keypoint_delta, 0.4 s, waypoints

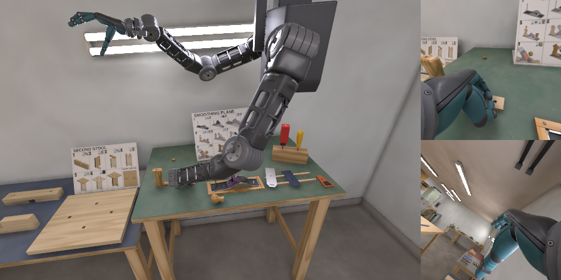R -437 -19 773, -78 57 -27, -54 -82 -19, 96, tips 15 -12 123, 21 106 124, 4 106 125, -13 107 122. L -146 673 783, 39 87 31, 60 1 -80, 0, tips 17 -35 106, 19 -54 108, 6 -43 69, -10 -41 61. Base. Camera 680, -3 47 88, 100 5 0

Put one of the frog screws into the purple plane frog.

R500500500t500500500i500500500m500500500r500500500 L498492498t500498499i500502499m500500500r500500500 B500500500
